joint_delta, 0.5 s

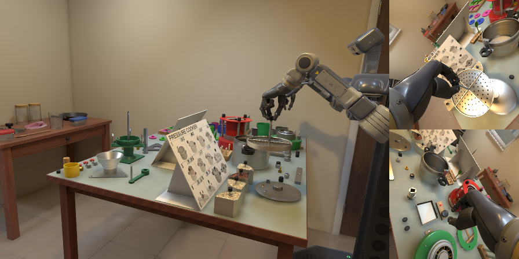R joints 92 83 -56 108 108 -89 -19, 370 -339 293, 0 0 -100, 79 61 0, 6, tips 15 32 125, 16 61 125, 6 44 74, -10 40 66, -22 39 59. L joints 85 89 -53 98 99 -91 -6, 420 377 334, -1 0 -100, -93 37 1, 6, tips 15 -37 124, 24 -56 125, 5 -60 125, -10 -43 56, -22 -41 51. Torso joints 559. Base. Camera 368 1457 493, 32 -92 -21, -94 -33 4

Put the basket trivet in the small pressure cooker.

R501499499501499500499501t500500500i500501500m500500500r500500500l501500499 L361581461559468560718494t502488495i498506497m500508497r500501500l501501500 B500500500
